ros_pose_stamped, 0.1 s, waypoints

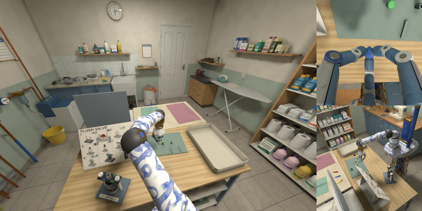R 575 -20 969, 1 1 -100, -57 -82 -1, 13, tips 0 -14 146, 13 7 146, -12 7 146. Base. Camera 28 128 1624, 83 -22 -51, -25 -97 0
pose: {position: {x: 0.5749, y: -0.0204, z: 0.9690}, orientation: {x: -0.955, y: 0.297, z: -0.003, w: 0.005}}
gripper: {position: 0.0126}
thumb: {thumb_x: 0.0000, thumb_y: -0.0142, thumb_z: 0.1461}
index: {index_x: 0.0131, index_y: 0.0075, index_z: 0.1460}
middle: {middle_x: -0.0118, middle_y: 0.0067, middle_z: 0.1460}
base: {forward: 0.0000, left: 0.0000, turn_left: 0.000}

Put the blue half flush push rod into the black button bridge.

pose: {position: {x: 0.5365, y: 0.0689, z: 0.9920}, orientation: {x: -0.960, y: 0.280, z: 0.002, w: 0.004}}
gripper: {position: 0.0004}
thumb: {thumb_x: 0.0000, thumb_y: -0.0050, thumb_z: 0.1418}
index: {index_x: 0.0008, index_y: 0.0010, index_z: 0.1391}
middle: {middle_x: 0.0006, middle_y: -0.0006, middle_z: 0.1383}
base: {forward: 0.0000, left: 0.0001, turn_left: 0.000}
